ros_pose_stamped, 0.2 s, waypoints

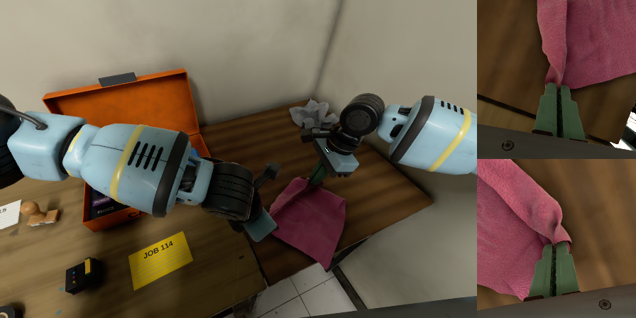R 509 -247 842, -3 21 -98, 100 7 -2, 3. L 403 -84 844, 17 -35 -92, -89 -45 1, 3. Base. Head -6 49. Camera 192 -8 1308, 66 -7 -75, -10 -100 0
right_pose: {position: {x: 0.5094, y: -0.2472, z: 0.8416}, orientation: {x: -0.678, y: -0.728, z: -0.065, w: 0.082}}
right_gripper: {position: 0.0025}
left_pose: {position: {x: 0.4026, y: -0.0837, z: 0.8443}, orientation: {x: 0.835, y: -0.513, z: 0.170, w: 0.108}}
left_gripper: {position: 0.0025}
base: {forward: 0.0000, left: 0.0000, turn_left: 0.000}
head: {pan: -0.099, tilt: 0.849}

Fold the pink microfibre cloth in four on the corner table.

right_pose: {position: {x: 0.5315, y: -0.2343, z: 0.8426}, orientation: {x: -0.671, y: -0.735, z: -0.072, w: 0.072}}
right_gripper: {position: 0.0033}
left_pose: {position: {x: 0.4230, y: -0.0689, z: 0.8454}, orientation: {x: 0.834, y: -0.516, z: 0.172, w: 0.092}}
left_gripper: {position: 0.0032}
base: {forward: 0.0000, left: -0.0001, turn_left: 0.000}
